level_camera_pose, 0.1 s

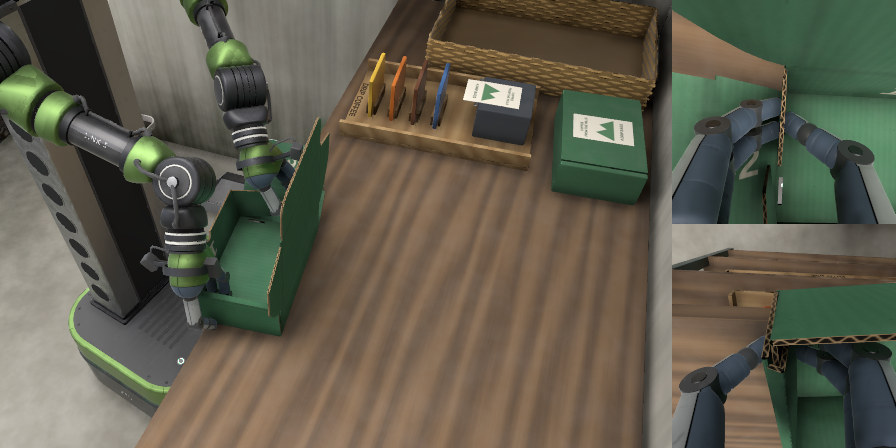R -202 844 567, 16 99 -6, 21 3 98, 18, tips 0 -17 145, 12 18 146, -12 17 146. L -76 814 772, 48 87 -13, -27 0 -96, 0, tips 0 5 143, 12 -9 147, -12 -8 146. Base. Camera 1687, 0 74 67, 100 0 0
R449711392516599494521503598018t500500500i500500500m500500500 L481703443548587487473500404000t500500500i500500500m500500500 B500500500

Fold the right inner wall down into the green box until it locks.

R449711392516599494521503598017t500503500i500502501m500501501 L481704443548587487474500404000t500476484i500512495m500524487
